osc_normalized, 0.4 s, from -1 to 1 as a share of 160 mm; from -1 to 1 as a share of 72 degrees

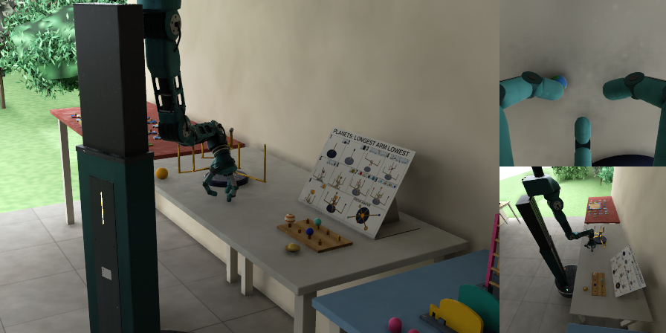R 376 17 15, 0 0 -100, 19 98 0, 46, tips 0 -31 136, 27 16 136, -27 16 137. Base. Camera -1252 -1479 769, 73 62 -28, 65 -76 0

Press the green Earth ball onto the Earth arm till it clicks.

[0.031, -0.021, 0.001, 0.000, 0.000, 0.000, 0.38, 0.000, 0.000, 0.000, 0.000, 0.000, 0.000, 0.000, 0.000, 0.000, 0.000, 0.000, 0.000]
